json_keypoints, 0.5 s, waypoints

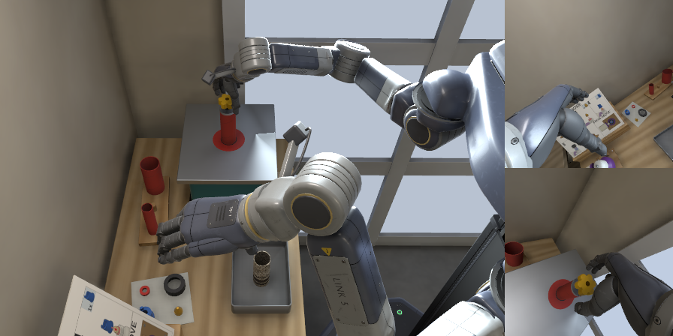R 523 -445 322, 0 0 -100, 44 -90 0, 71, tips 15 4 125, 24 90 125, 6 90 125, -10 41 63, -21 39 56. L 554 136 578, 9 -13 -99, -98 17 -11, 96, tips 15 12 123, 21 -106 124, 4 -106 125, -13 -107 122, -28 -104 102. Base. Camera 522 486 1163, -5 -64 -77, -100 6 1
{"right": {"points": [523.5, -444.9, 441.8, 503.0, -403.8, 321.9, 542.9, -485.5, 321.6], "thumb": [15.0, 4.0, 124.5], "index": [23.7, 89.6, 125.4], "middle": [6.1, 90.1, 125.2], "ring": [-10.1, 40.6, 63.4], "little": [-21.4, 39.3, 55.9]}, "left": {"points": [543.8, 151.7, 696.1, 497.7, 145.3, 571.3, 611.3, 125.8, 584.1], "thumb": [15.1, 12.0, 123.1], "index": [21.1, -105.6, 124.2], "middle": [4.0, -106.2, 125.3], "ring": [-12.5, -106.9, 121.5], "little": [-28.1, -104.4, 102.2]}, "base": [0.0, 0.0, 0.000]}

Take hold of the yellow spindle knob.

{"right": {"points": [546.6, -463.5, 443.4, 526.4, -422.7, 323.5, 566.8, -503.7, 323.4], "thumb": [15.0, 3.9, 124.6], "index": [24.1, 89.7, 125.8], "middle": [6.1, 89.1, 125.0], "ring": [-10.1, 40.2, 66.0], "little": [-21.5, 39.6, 58.9]}, "left": {"points": [544.3, 151.7, 695.9, 498.0, 145.4, 571.1, 611.7, 125.9, 583.9]}, "base": [0.0, 0.2, 0.000]}
